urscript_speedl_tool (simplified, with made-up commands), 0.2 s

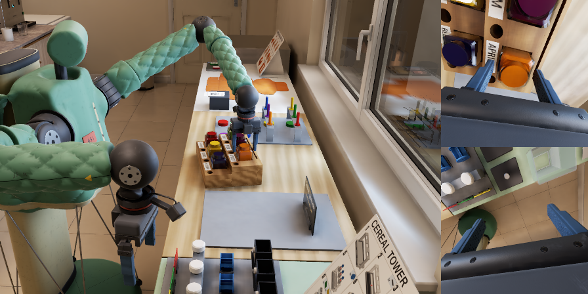R -147 569 685, 0 100 0, -17 0 -99, 110. L 106 730 1537, 0 100 0, 99 0 17, 70. Base. Camera 860, 1 43 90, 100 -2 0

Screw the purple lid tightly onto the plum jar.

right: speedl(in_tool([0.000, 0.000, 0.000, 0.00, 0.00, 0.00]), a=5)
right: rq_move(0)
left: speedl(in_tool([0.119, -0.003, -0.140, 0.00, 0.00, 0.00]), a=5)
left: rq_move(94)
set_base([0.000, 0.000, 0.00])
